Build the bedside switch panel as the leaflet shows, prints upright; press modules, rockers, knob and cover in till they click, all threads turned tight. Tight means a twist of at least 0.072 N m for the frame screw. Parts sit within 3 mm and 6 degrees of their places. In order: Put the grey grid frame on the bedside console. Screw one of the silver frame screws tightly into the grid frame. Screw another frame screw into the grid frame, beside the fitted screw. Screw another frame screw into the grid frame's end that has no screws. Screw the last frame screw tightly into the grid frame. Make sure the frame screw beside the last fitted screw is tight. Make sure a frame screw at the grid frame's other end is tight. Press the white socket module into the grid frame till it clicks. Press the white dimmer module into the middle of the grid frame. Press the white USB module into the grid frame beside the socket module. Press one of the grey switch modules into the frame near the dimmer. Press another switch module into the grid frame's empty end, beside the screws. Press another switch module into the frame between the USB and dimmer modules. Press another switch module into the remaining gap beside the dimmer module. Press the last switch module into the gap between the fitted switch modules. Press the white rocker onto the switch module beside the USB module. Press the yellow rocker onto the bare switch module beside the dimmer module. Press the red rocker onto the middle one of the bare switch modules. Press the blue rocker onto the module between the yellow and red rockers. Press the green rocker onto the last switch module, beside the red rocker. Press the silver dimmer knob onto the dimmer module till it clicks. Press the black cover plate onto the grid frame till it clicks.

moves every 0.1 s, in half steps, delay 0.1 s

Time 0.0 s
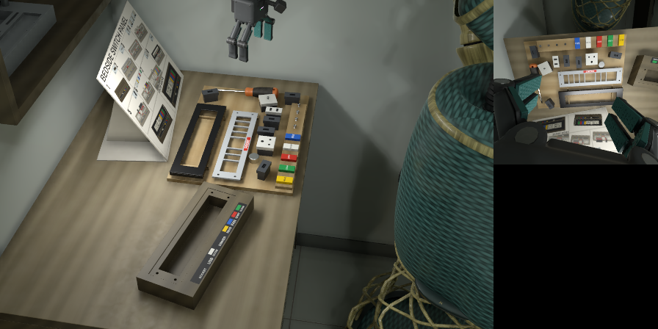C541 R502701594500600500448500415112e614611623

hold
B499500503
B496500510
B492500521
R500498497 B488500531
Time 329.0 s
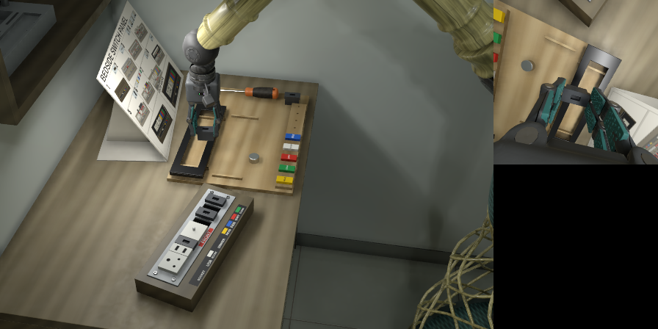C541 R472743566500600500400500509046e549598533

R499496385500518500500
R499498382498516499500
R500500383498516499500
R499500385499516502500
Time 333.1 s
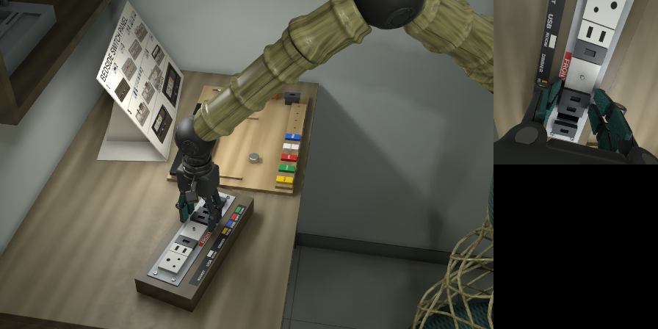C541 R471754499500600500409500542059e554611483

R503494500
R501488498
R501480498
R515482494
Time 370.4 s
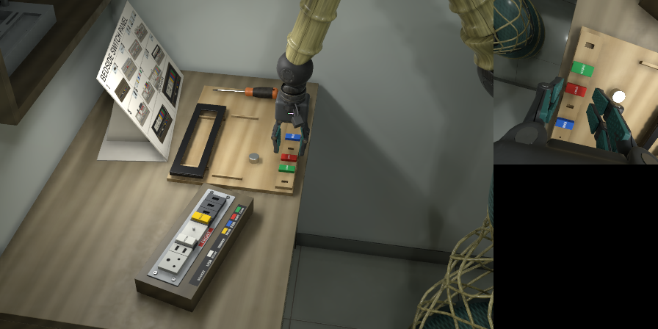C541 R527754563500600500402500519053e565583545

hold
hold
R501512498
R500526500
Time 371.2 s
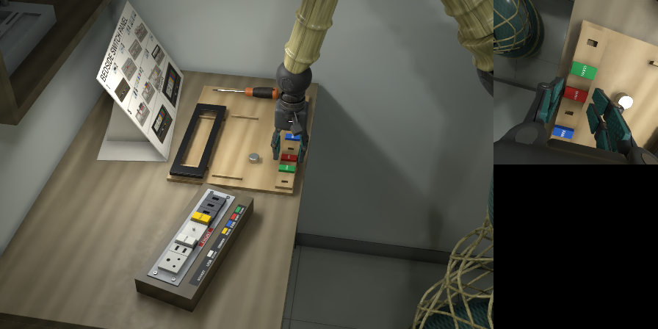C541 R527760563500600500402500519054e560587547

R500506500
hold
R500502500
hold
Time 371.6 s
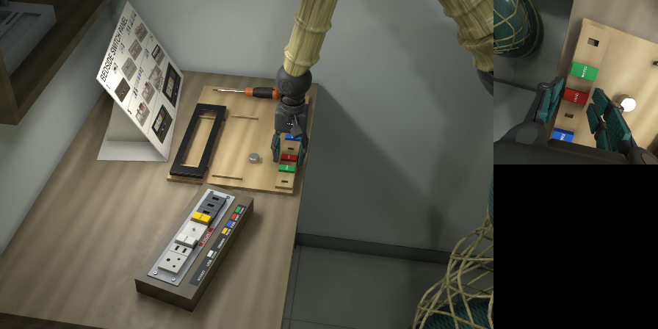C541 R527762563500600500402500519054e558588548

hold
hold
R500498500500500500460
R501498498503500500460
R501500498502500501460
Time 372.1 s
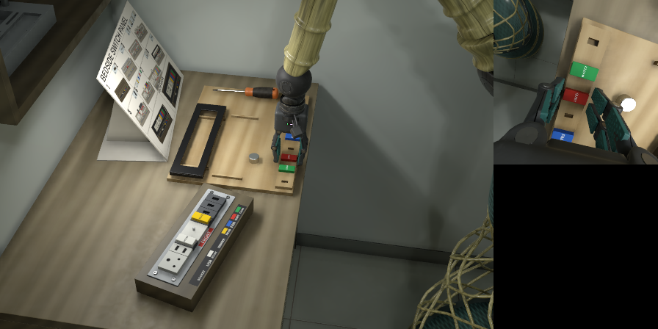C541 R527762563500600500402500519044e558588548

R501500498500500500490
R502496501498500499490
R500486500500500500490
R500472500
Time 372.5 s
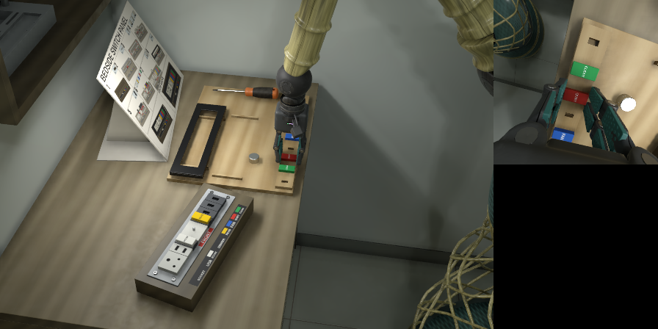C541 R527760563500600501402500519041e559587547

R501458498
R496446492500502500500
R484440482
R467448464500504500500
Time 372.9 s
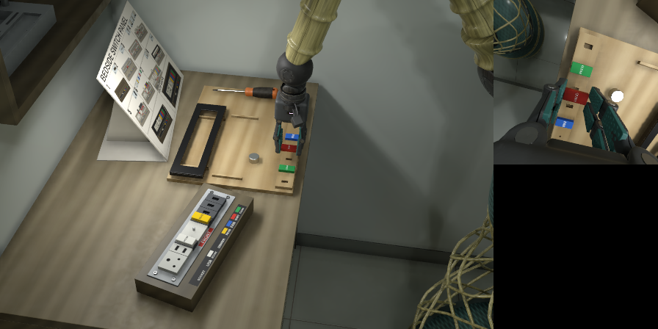C541 R525749561500600501402500520041e567580540

R452468447498506499500
R435484434498508499500
R424494425500510500500e482522430
R420498417500512500500
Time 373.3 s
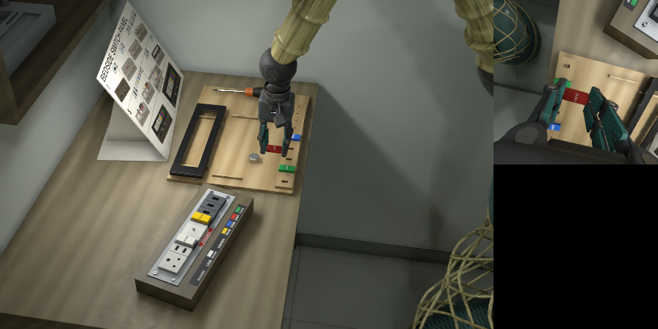C541 R514745550501600501403501525041e568580529

R422500415499512502500
R419500416499510502500
R418500417499510502500
R419500416499512502500
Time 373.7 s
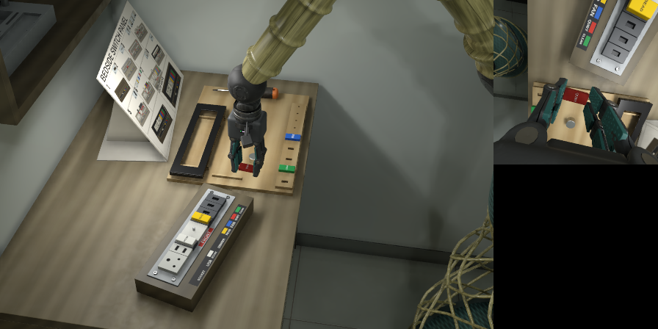C541 R494745529501600501406501534041e562590507

R423498419499510502500
R435498431498508503500
R448500446498508503500
R464500464
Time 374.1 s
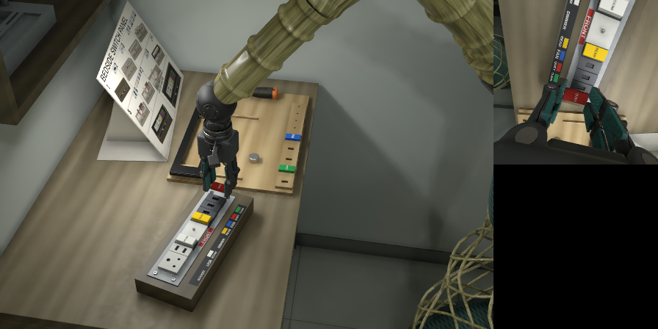C541 R481745515501600500408500540041e559596497

R479498478499502502500
R490504490
R497516498
R499522502
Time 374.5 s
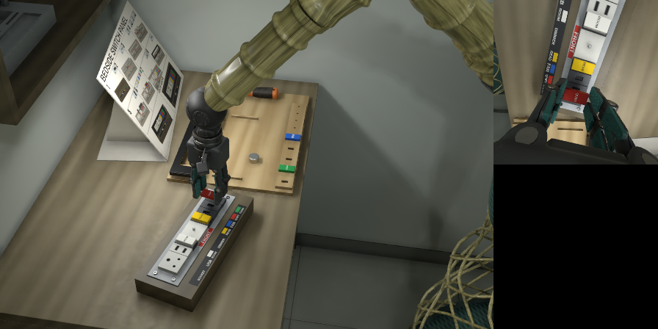C541 R476746511500600500409500541041e557600494

R500516500
R502508501
hold
hold
